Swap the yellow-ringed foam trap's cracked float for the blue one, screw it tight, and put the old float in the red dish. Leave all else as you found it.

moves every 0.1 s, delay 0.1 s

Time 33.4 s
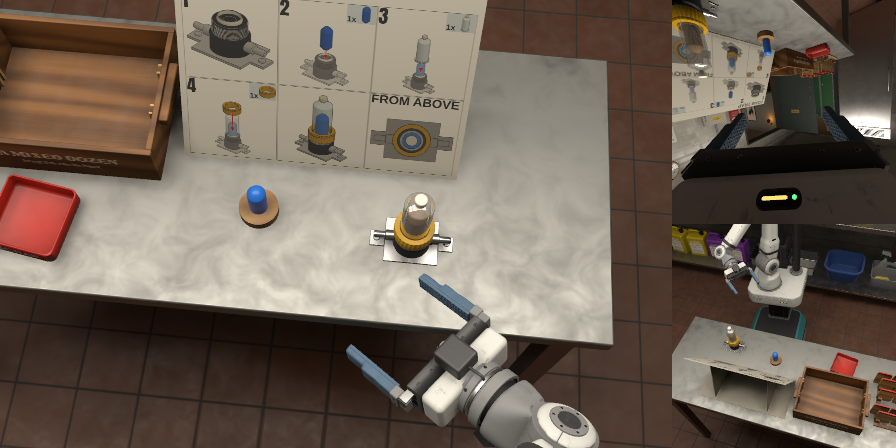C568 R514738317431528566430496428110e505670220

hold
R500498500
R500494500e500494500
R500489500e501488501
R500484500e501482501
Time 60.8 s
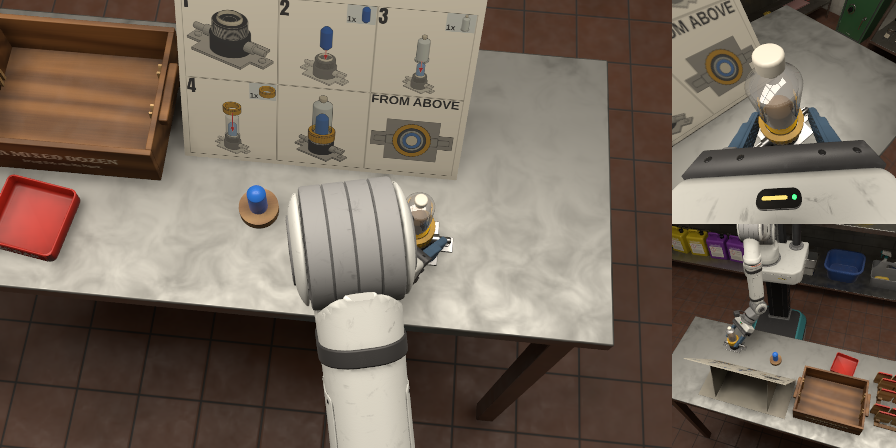C568 R531786366560561551565499424068e499662311

R501500498500540500500
R500500497500539500494
R499501497500531500500
R499500498500521500485
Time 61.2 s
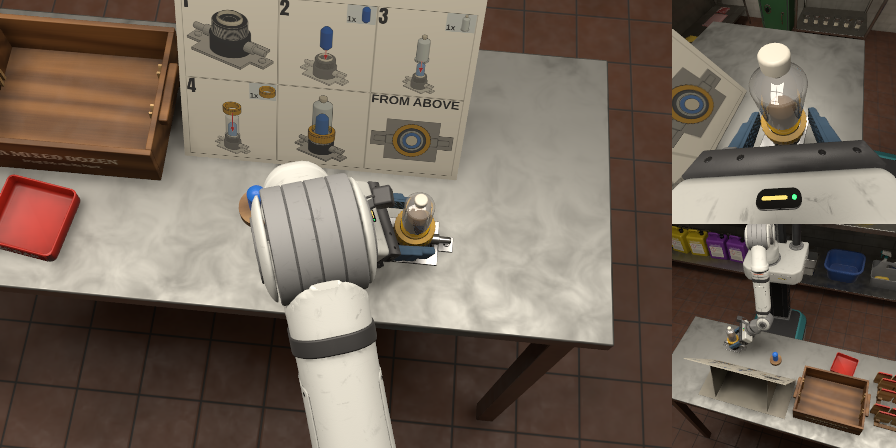C568 R532786365577561515519500402068e495668315

R500499499500508500500
R500499501500496500500
R501499502500483500500
R501499503500471500495
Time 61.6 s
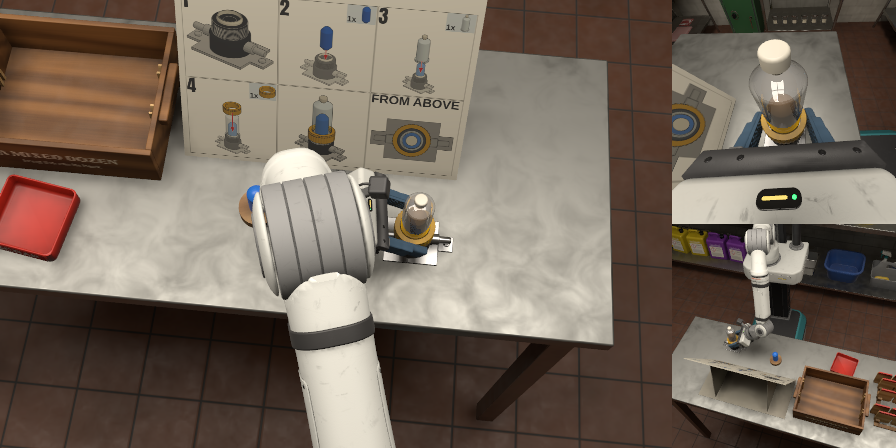C568 R531786364579562503505500400058e495671316

R500499504500463500500
R500499504500461500500
R499499503499462500500
R498499502499463500500
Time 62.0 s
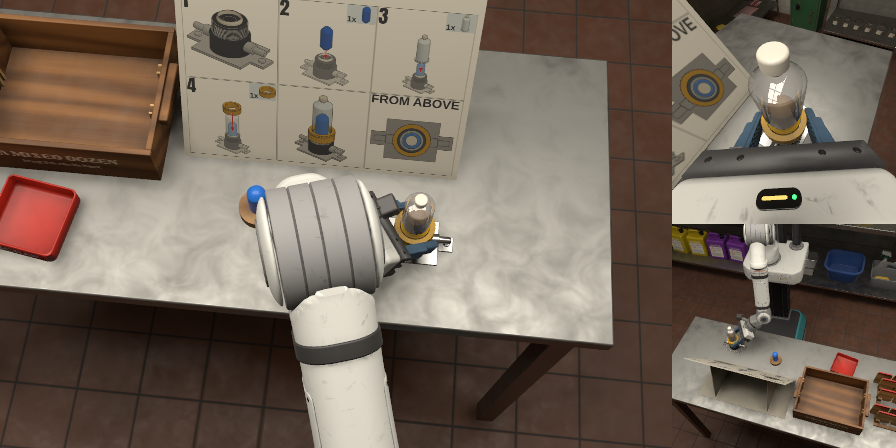C568 R531786366567561542553501415058e498663312

R498499502499464500500
R498499501499464500500
R497499501500463500500
R497499501500462500500
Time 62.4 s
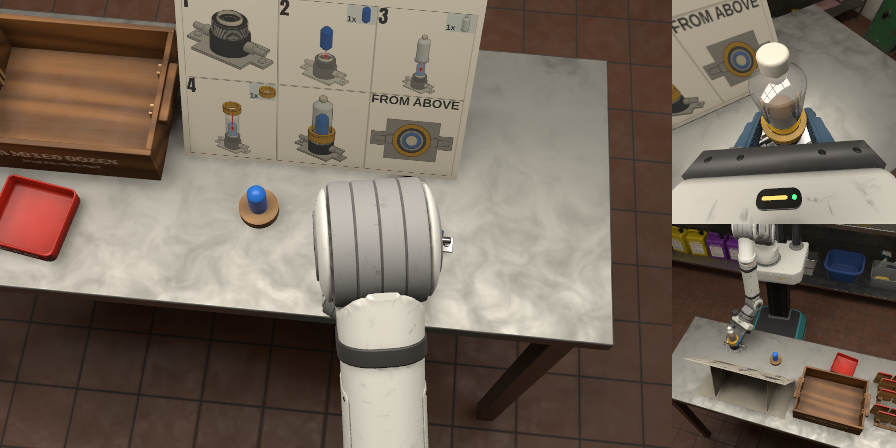C568 R530786367534562571590500457058e510659310

R497499500500462500500
R497499499500462500500
R497499499500463500500
R497499498501463500500
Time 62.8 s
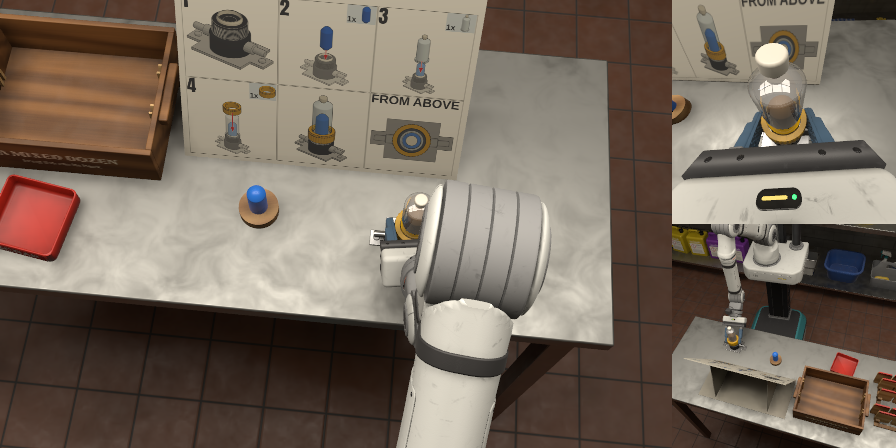C568 R528786367484562577598500520058e536659307

R497498498501463501500
R497498498501463501500
R498498497501463500500
R498498497501463500500
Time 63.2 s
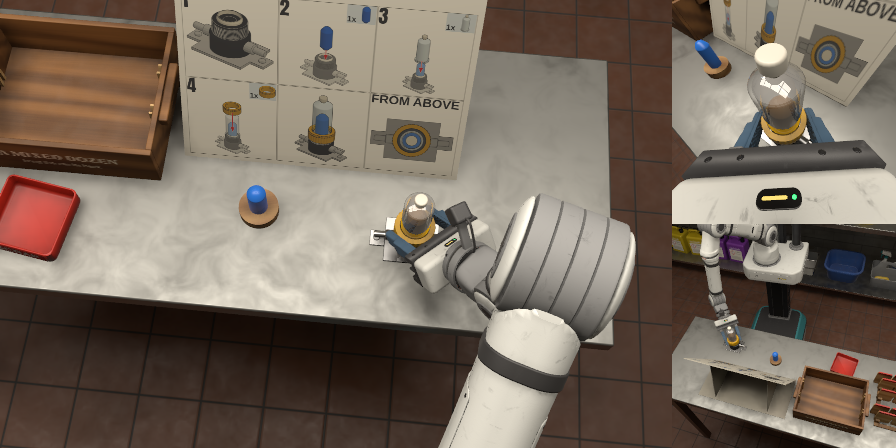C568 R526786366449561561577500564058e546662306

R499498497501464500500
R501499497500472500500
R501499498500482500500
R502499499501492500500
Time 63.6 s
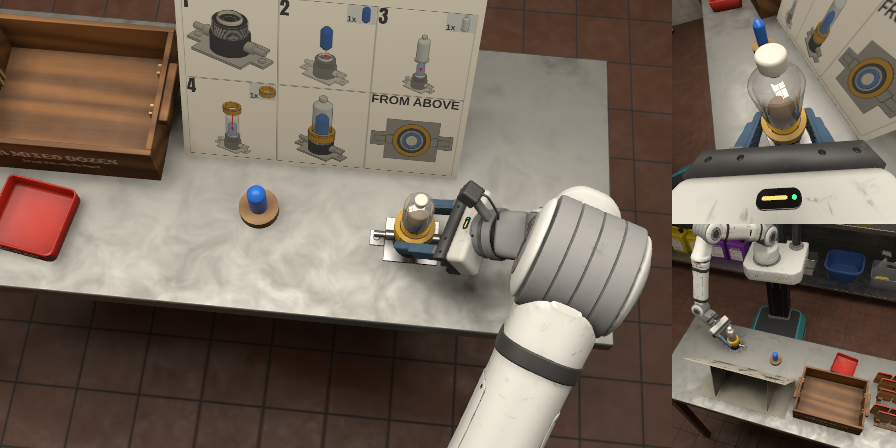C568 R526786364426562525532500595058e551670309

R502499499
hold
hold
R502499500500505500510
R502499501500512500500
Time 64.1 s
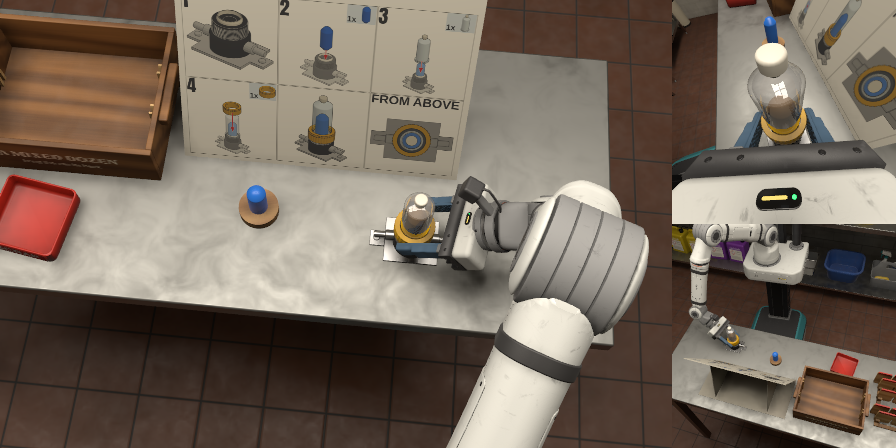C568 R526786364425562522528500596057e551670310

R502499502501523500500
R501499503501533500500
R502499502500537500500
R503500502499538500500
